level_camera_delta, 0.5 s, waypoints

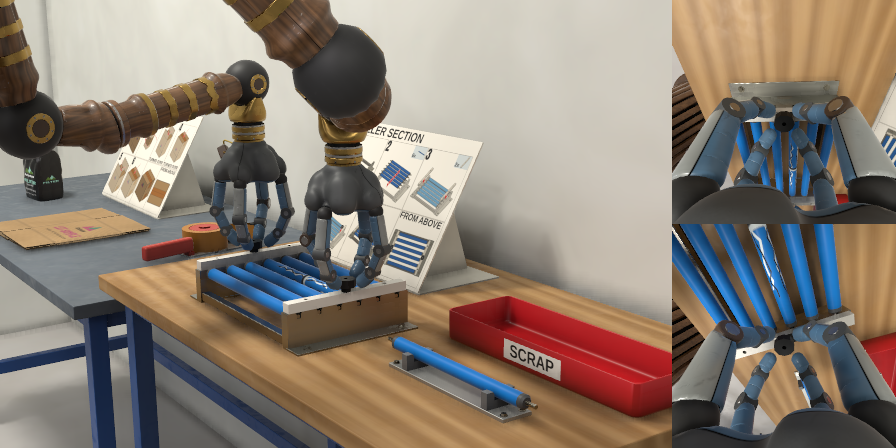R 4 478 1693, -1 100 0, 84 0 -54, 42, tips 0 -31 179, 31 0 179, 0 31 179, -30 0 179. L -163 479 1959, 0 100 0, 24 0 97, 41, tips 0 30 178, 30 0 179, 0 -30 178, -30 0 178. Base. Camera 582, -1 23 97, 100 2 0

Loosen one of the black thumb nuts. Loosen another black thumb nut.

R500508500501514499501t500500500i500500500m500500500r500500500 L500506499500509500501t500500500i501500500m500499500r499500500 B500500500
